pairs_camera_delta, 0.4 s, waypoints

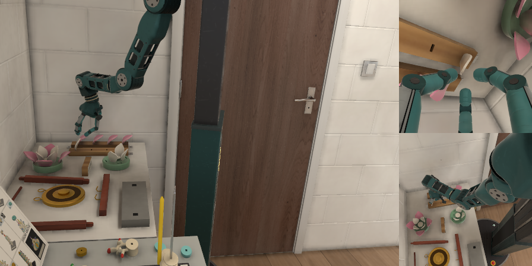R -540 -6 1695, -44 87 24, -89 -37 -27, 27, tips 0 -22 153, 19 11 153, -19 11 153. Base. Camera 699, 7 -94 -33

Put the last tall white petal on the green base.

position x=-24 y=+46 z=+13 rotation rx=+0.1 ry=-1.9 rz=-0.7 grip=+1 index index_x=+0 index_y=+0 index_z=+0 middle middle_x=-1 middle_y=+0 middle_z=+0
